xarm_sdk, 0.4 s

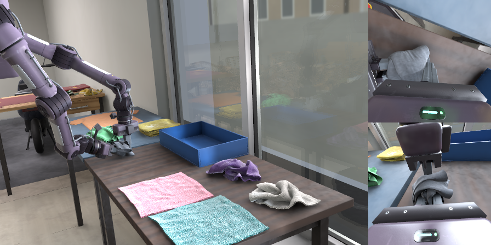R 494 63 33, 90 21 -38, 22 -98 -3, 12. L 533 71 32, 0 0 -100, 97 23 0, 0. Base. Camera 49 -1496 544, 43 87 -25, 88 -46 -8
right.set_servo_cartesian([494.3, 63.0, 32.9, -175.7, -67.6, 8.6])
right.set_gripper_position(96)
left.set_servo_cartesian([533.1, 71.2, 31.9, 179.8, -0.1, 103.4])
left.set_gripper_position(0)
base.move(0.0, 0.0, 0.0)

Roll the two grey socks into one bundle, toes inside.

right.set_servo_cartesian([486.0, 60.8, 37.2, -175.4, -68.2, 8.3])
right.set_gripper_position(101)
left.set_servo_cartesian([530.7, 70.3, 27.9, 180.1, 0.0, 103.4])
base.move(0.0, 0.1, 0.0)
